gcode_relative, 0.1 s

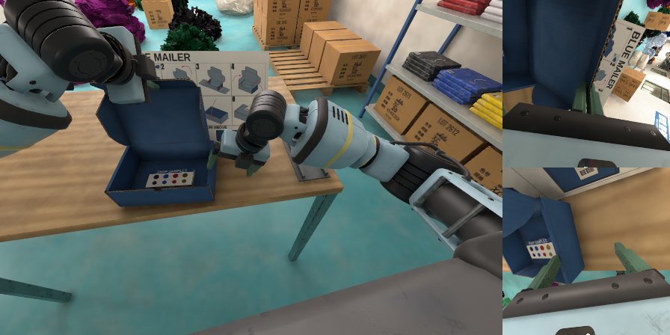R 547 -40 67, 22 37 -90, -12 -91 -40, 101. L 664 101 263, 76 -15 -63, 64 -5 77, 4. Base. Head -13 50. Camera 205 -18 472, 63 -15 -76, -23 -97 0

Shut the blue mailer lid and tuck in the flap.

T1 G91 G1 X0.0 Y0.0 Z0.0 A0.0 B0.0 C0.0 S99.7
T2 G91 G1 X2.0 Y-0.4 Z-5.1 A-1.0 B-5.2 C0.3 S4.5
